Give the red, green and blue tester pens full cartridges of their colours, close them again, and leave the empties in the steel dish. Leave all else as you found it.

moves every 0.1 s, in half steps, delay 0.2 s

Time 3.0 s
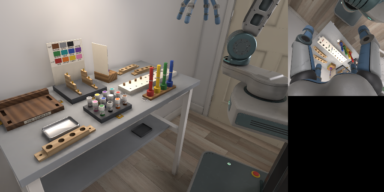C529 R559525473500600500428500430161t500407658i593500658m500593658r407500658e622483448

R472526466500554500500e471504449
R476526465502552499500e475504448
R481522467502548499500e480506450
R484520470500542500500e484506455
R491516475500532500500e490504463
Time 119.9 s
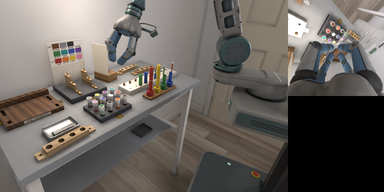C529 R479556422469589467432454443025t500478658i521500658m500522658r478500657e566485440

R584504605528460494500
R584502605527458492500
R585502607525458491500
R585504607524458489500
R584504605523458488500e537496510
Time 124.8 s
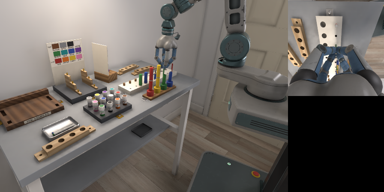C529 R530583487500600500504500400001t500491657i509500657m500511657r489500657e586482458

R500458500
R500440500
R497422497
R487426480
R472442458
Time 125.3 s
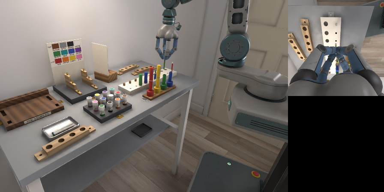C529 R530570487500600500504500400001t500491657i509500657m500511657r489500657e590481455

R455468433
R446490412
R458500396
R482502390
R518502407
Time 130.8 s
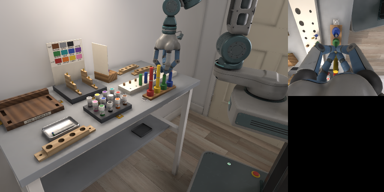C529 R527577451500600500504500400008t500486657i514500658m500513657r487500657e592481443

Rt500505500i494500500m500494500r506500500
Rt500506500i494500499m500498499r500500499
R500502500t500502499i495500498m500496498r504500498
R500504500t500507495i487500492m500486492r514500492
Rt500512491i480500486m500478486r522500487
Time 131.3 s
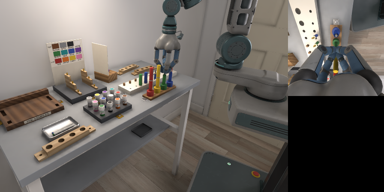C529 R527577451500600500504500400002t500490659i510500659m500511659r489500658e592481443

R500504500t500515490i475500483m500474483r525500483
R500510500t500516490i474500481m500473481r527500481
R500518500t500517489i472500479m500471479r529500479
R500524500
R503524501i472500480r529500480
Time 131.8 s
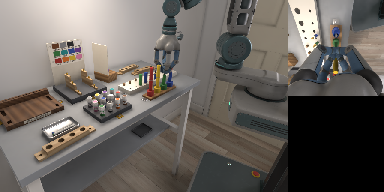C529 R527578451500600500504500400000t500492656i508500657m500509657r491500657e591481443

Rt500517489
hold
R500518500
hold
Rt500513492i478500485m500477485r523500485
Rt500505498i492500496m500492496r508500496
Rt500499500i501500500m500501500r499500500
Rt500497500i503500500m500503500r497500500
Rt500495500i505500500m500505500r495500500
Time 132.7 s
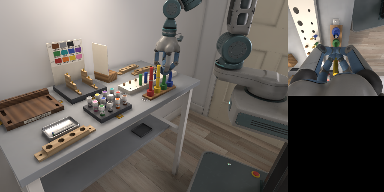C529 R527579451499600500504500400000t500491656i509500657m500509657r491500657e591481443

Rt500488500i512500499m500512499r489500499
Rt500487500i514500499m500513499r488500499
Rt500493501i512500500m500509500r489500500
R500498500t500499501i503500501m500502501r497500501
R500478500t500502501i499500501r501500501
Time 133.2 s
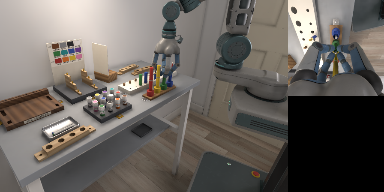C529 R527581451500600500504500400022t500479656i520500657m500520657r480500657e590481443

R500454500i497500500m500498500r503500500
R497438503i498500500r502500500
R490436511
R471464528
R452496545
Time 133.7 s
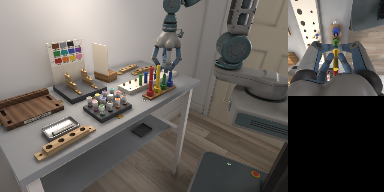C529 R526571451499600500504500400025t500478658i522500657m500522658r478500657e594481443

R443514554
R447518552
R462524539
R477528523
R489518509
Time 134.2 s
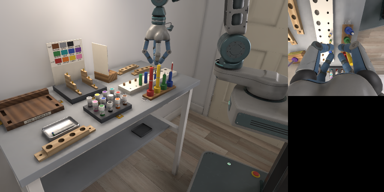C529 R515570462500600500504500400025t500479658i522500657m500522657r478500658e582482447

hold
R500500500
hold
hold
hold
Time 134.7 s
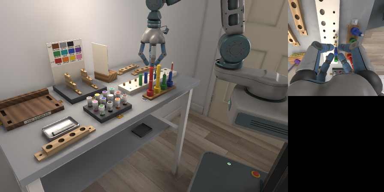C529 R512574465500600500504500400025t500478658i522500657m500522657r478500658e577483448

hold
R501518502
R501536502
R501548502
R502550499
R502544499
R500536500
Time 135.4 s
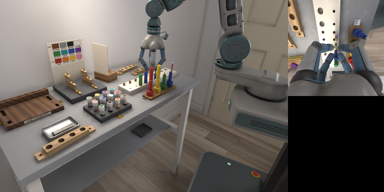C529 R512583465500600500504500400025t500478658i522500657m500522657r478500658e574484450

R500526500
R500518500
R500510500
hold
hold
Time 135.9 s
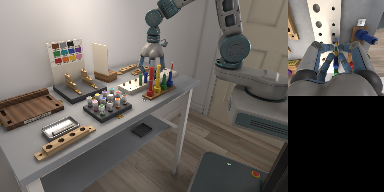C529 R512590465500600500504500400025t500478658i522500657m500522657r478500658e571485450

hold
Rt500505500i495500500m500495500r505500500
hold
Rt500506500i495500500m500495500r505500500
Rt500506500i495500500m500495500r505500500
Rt500506500i495500500m500495500r505500500
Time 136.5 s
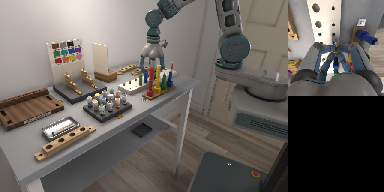C529 R512590465500600500504500400016t500483658i518500657m500518657r482500658e571485450

Rt500506500i495500500m500495500r505500500
Rt500501500i497500500m500500499r501500500
Rt500505497i493500496m500492496r507500496
Rt500510494i487500492m500485492r514500492
Rt500513492i482500489m500480489r519500489
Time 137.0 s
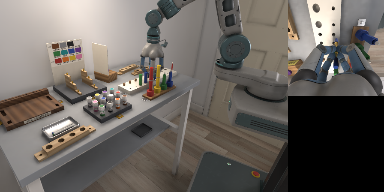C529 R512590465500600500504500400009t500487659i514500658m500515658r486500658e571485450

hold
hold
hold
R500476500
R500448500
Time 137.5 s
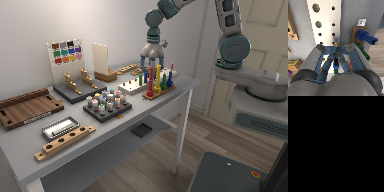C529 R512590465500600500504500400006t500489657i512500657m500514658r487500657e571485450

R502424499
R505414496
R518418481
R535430465e553488472
R549456452e559490470
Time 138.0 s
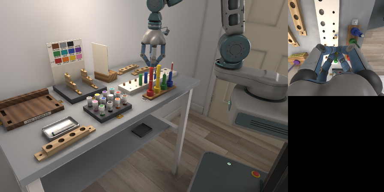C529 R513573464499600500504500400006t500489657i512500657m500514658r487500657e578483448

R553478448e560494473
R548490455
R537494464
R522498479
hold
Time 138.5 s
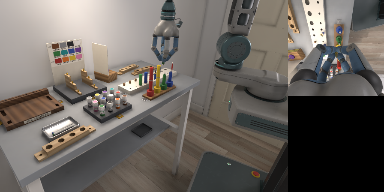C529 R526564451499600501504501400006t500489657i512500657m500514658r487500657e596481441

hold
hold
hold
hold
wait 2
Rt500511494i483501490r518501489
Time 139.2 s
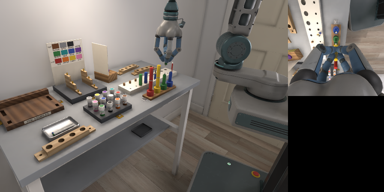C529 R527564451500600500504500400006t500489657i512500657m500514658r487500657e596481441

hold
hold
R500502500i483501490r517501489
R500518500i483501490r517501489
R498534501i483501490m500480488r517501490
R498534501i483501490r517501490
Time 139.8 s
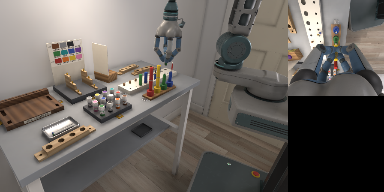C529 R527564451500600500504500400006t500489657i512500657m500514657r487500657e596481441

R500528500i483501490m500481489r517501490
R500522500i483501490r517501490
R500520500i483501490r517501490
Ri483501490r517501490
Ri483501490r517501490
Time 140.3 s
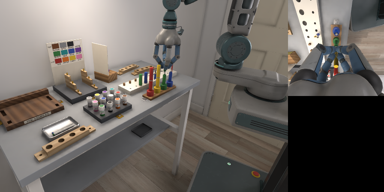C529 R527572451500600500504500400006t500489657i512500657m500514657r487500657e593481442

Ri483501490r517501490
R500500500i483502490r517502490
Ri483502490r517502490
R500502500i483502490r517502491
R501512502i483502490r517502491
R501518502i483502490r517502491
R501512502i483502490r517502490
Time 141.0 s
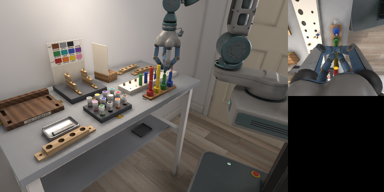C529 R527574451500600500504500400006t500489657i512500657m500514657r487500657e593481442

Ri483502490r517502490
Ri483502490r517502490
Ri483502490r517502490
R500502500500506500500i483502490r517502490
R502502499496526502500t500511494i483502490m499481489r517502490
R502500499494546505500i483502490m499481489r517502490
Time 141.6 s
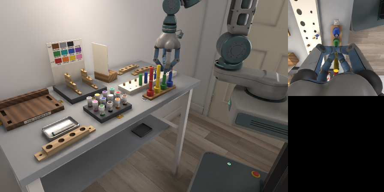C529 R527576451500600500502500400006t500489657i512500657m500514657r487500657e592481442

R502500499484558509500i483502490m499481489r517502490
R503502501476564515500i483502490m499481489r517502490
R503502503472568515500i483502490r517502490
R503502503469574509500i483502490r517502490
R501500502472588497500i483502490m499480488r517502490
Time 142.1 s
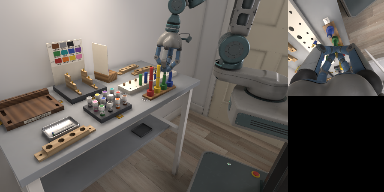C529 R527576451489599489457485411006t500489657i512500657m500514657r487500657e596481441

R500500500478600486500t500510495i483502490m499480488r517502490
R499500498480604480500i483502490m499480488r517502490
R500500500480604480500i483502490m499480488r517502490
R500500500480604480500i483502490m499479488r517502491
R499500498480606480500i482502490m499479488r516502491
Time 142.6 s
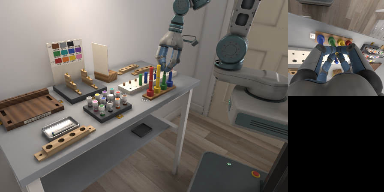C529 R527576451482597481404479481006t500489657i513500657m500514658r487500657e598481439

R500500500480606480500i482502489m499479487r516502491
R500500500480606480500i482502489m499480488r516502491
R500500500480606480500i482502489m499480488r516502491
R500500500480604480500i481502488m499480488r516502491
R500500500480604480500i481502488r516502491
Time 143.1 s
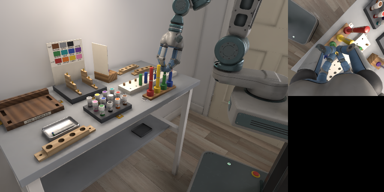C529 R527576451482597482432501573006t500489657i513500657m500514657r488500657e595481433

R500500500480606480500i481502489r516502492
R500500500480606480500i482502489m500481489r516502491
R500500500480606480500i482502489r516502491
R500500500480606480500i482502489r516502491
R500500500480606480500i482502489r516502491
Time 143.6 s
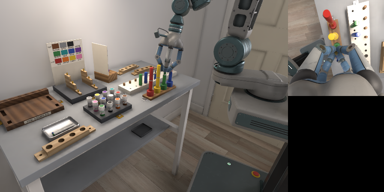C529 R527576451483597481525523594006t500488658i513500657m500513657r488500657e591481428

R500500500480604480500t500512493i482502489r516502491
R502500499481594482500i483502490m500482490r516502491
R501500497489558490500i483502490r517502491
Ri483502490r517502491
Ri483502490r517502490
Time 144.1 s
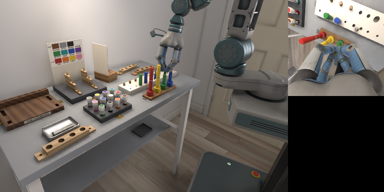C529 R527576451482597481592523532006t500488658i512500657m500513657r487500657e588481424

Ri483502490r517502490
R500500500t500509495i488501493m500487493r512501493
R500500500500498500500t500503499i496500498m500496498r504500498
R500498500501490502500t500499500i501500500m500501500r499500500
R500494500505472506500t500497500i503500500m500503500r497500500
R500490500509450509500t500494500i505500500m500505500r495500500
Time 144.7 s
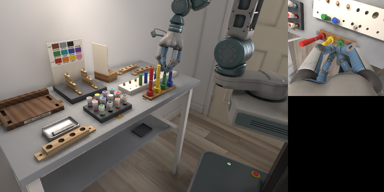C529 R527576451483597481593522530008t500487658i513500657m500514657r486500658e588481424

R500490500513426514500t500494499i506500500m500505500r495500499
R500492500517406519500t500497499i504500500m500503500r497500499
R500496500518398521500i501500500m500501500r499500500
R500498500518398521500
R499500503518398521500
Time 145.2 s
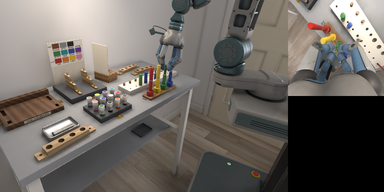C529 R527573451482597481552525581020t500481657i519500657m500520657r481500657e591481425

R501500502520396520500
R500500500520396520500
R500500500518398521500
R500500500518398521500
R500500500520396520500
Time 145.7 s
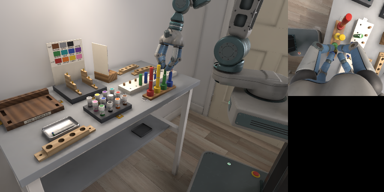C529 R527573451482597481458510590020t500481657i519500657m500519657r481500658e594481430

R500500500520396520500
R500500500520398520500
R500500500520398520500
R500498500519398518500
R501498502519398518500
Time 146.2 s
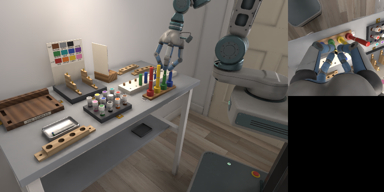C529 R527573451482597482402485515020t500481657i519500657m500519657r481500658e597481435

R501500502518396521500
R500500500518396521500
R500500500520398520500
R500500500520398520500
R500500500518398521500
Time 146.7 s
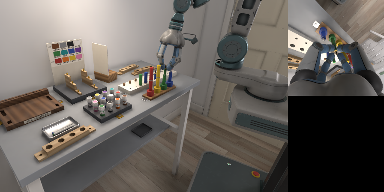C529 R527573451482597481438474426020t500481657i519500657m500519657r481500658e599481441

R500500500518396521500
R500500500520396520500e505500511
R500500500520398520500
R500502500518398521500
R501508502518398521500
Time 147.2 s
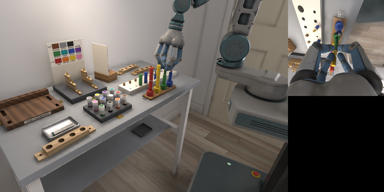C529 R527573451482597481531487406020t500481657i519500657m500519657r481500658e601481446

R500514500517406519500
R499510498511444510500
R500504500504482505500
hold
hold
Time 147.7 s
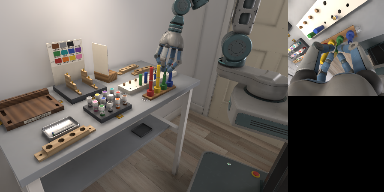C529 R527576451483597481587506451020t500481657i519500657m500519657r481500658e601481450

R500500500499502498500t500504500i496500500m500496500r505500500
R502500499499504498500
R500500500499506498500t500504500i496500500m500496500r505500500
R500498500497510499500t500504500i496500500m500495500r505500500
R500500500494530496500t500504500i496500500r503500499
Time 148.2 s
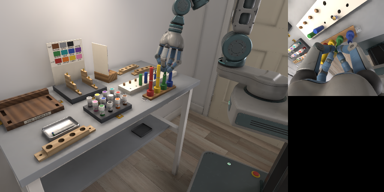C529 R527576451482597481586506449013t500484657i516500657m500516657r484500658e601481450

R500500500491554491500t500501500i499500500m500499500r502500499
R500500500486578484500t500504497i493500496m500493496r509500495
R500500500483594481500t500508495i486500492m500486492r516500492
R500500500480600480500t500511494i482500489m500482489r519500489
R500500500480602480500i483500490
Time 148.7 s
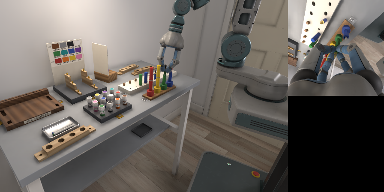C529 R527576451482597481553494415008t500487657i514500657m500514657r486500658e601481448

R500500500480602480500
R499498498480602480500t500509495
R499498498480602480500
R500500500482600479500e490500474
R500500500482600479500
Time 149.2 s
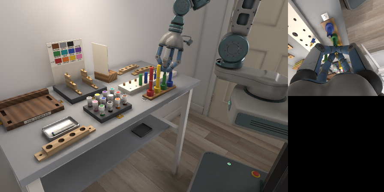C529 R527576451482597481450475417007t500488656i513500657m500513657r488500657e599481443

R499498498480602480500
R500498500480602480500
R502500499480602480500
R500500500480602480500r516500492
R500500500480602480500
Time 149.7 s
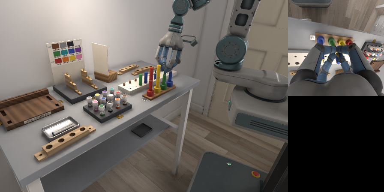C529 R527576451483597482403480488007t500488656i514500657m500513657r488500656e597481438

R500500500481602482500
R499500498481602482500
R499500498480602480500
R500500500480602480500i481500489r515500492
R500500500480602480500
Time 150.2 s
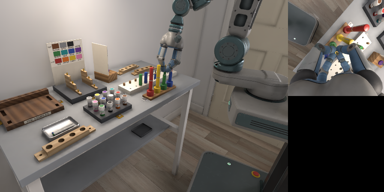C529 R527576451482597482435503576006t500488656i514500657m500513656r488500657e594481432

R500500500480602480500
R500500500480602480500m501485492
R499500498481602482500
R500500500481602482500
R500500500480602480500
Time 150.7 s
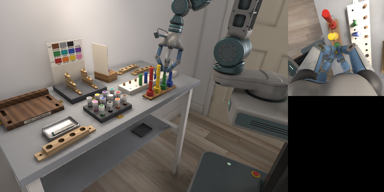C529 R527576451483597481527523594007t500487657i514500657m500512656r488500657e591481428

R500500500480602480500
R500500500483594481500
R500500500491558489500t500511494i483500490m501486492
R500500500497520497500
hold
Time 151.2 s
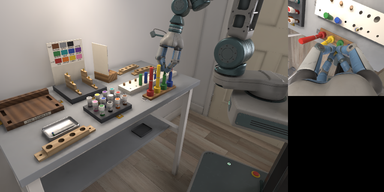C529 R527576451483597481592523532007t500487657i513500657m500512656r488500657e588481424

Ri483499490m501486492r516499491
Rt500508496i487499493m501489495r512499494
R499500498500498500500t500503499i496500498m500496498r504500498
R499498498501492502500t500499500i501500500m500501500r499500500
R500494500504474505500t500497500i503500500m500503500r497500500
R500492500509454509500t500497500i503500500m500503500r497500500
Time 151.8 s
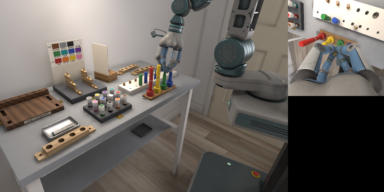C529 R527576451482597481593523530008t500486657i514500657m500513656r487500658e588481424

R500490500513428514500t500498499
R500490500517408519500
R501494502518398521500t500499500i501500500r497500500
R500498500518396521500i501500500m500502500
R500500500520398520500t500499501m500502501
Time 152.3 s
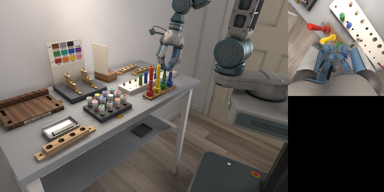C529 R527574451482597481554526580015t500482657i517500657m500516656r484500658e590481425

R500500500520398520500i501500501m500502501
R500500500520396520500
R501500502519396518500i501500500
R500500500517398519500
R500500500518398521500
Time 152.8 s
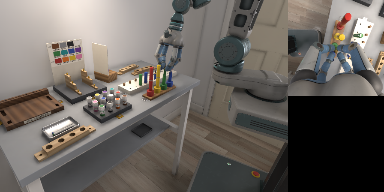C529 R527574451482597481459510591018t500481658i519500658m500518657r481500658e593481429

R501500502520398520500
R500500500520396520500
R500500500518396521500
R500500500518398521500
R500500500520398520500
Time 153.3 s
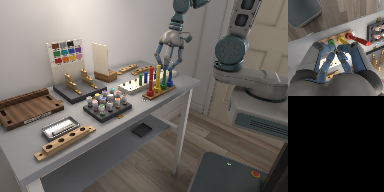C529 R527574451483597481402486517018t500481658i519500657m500518657r481500658e597481434

R500500500520396520500
R500500500520396520500
R500500500520398520500
R500500500518398521500
R500500500518398521500
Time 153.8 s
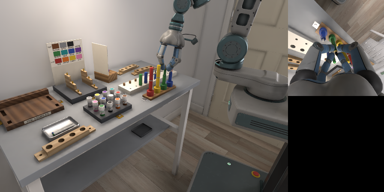C529 R527574451482597482436474427018t500481658i519500657m500518657r481500658e599481440

R500498500520398520500
R500498500520396520500
R500500500520396520500
R501502502518398521500
R500508500518398521500
